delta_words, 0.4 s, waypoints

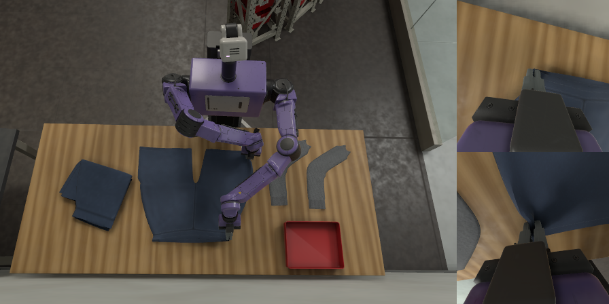R 162 1460 486, 0 100 0, -99 0 10, 11. L 55 1409 80, 1 81 -59, -100 0 -2, 3. Base. Camera 2274, 3 94 33, 100 -4 0

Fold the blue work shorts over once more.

R left 10 up 31 near 3 tipright 2 close 4 L left 5 up 9 near 1 cw 1 close 3
